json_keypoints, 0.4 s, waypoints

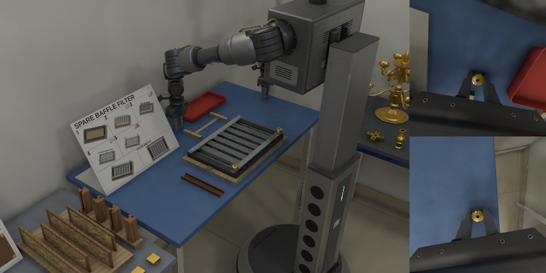R 467 -306 866, 0 0 -100, 17 -99 0, 25. L 573 218 865, 0 0 -100, 17 -99 0, 24. Base. Camera -759 1388 1949, 59 -60 -54, -72 -70 -1
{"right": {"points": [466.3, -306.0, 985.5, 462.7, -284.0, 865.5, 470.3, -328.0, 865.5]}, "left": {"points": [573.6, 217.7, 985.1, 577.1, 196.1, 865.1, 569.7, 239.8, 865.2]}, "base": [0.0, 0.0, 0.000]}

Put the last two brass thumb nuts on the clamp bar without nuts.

{"right": {"points": [463.6, -293.9, 1048.7, 461.6, -283.9, 928.7, 466.5, -303.6, 928.7]}, "left": {"points": [562.6, 219.9, 1046.8, 564.1, 210.2, 926.8, 560.8, 230.1, 926.9]}, "base": [0.1, 0.0, 0.000]}
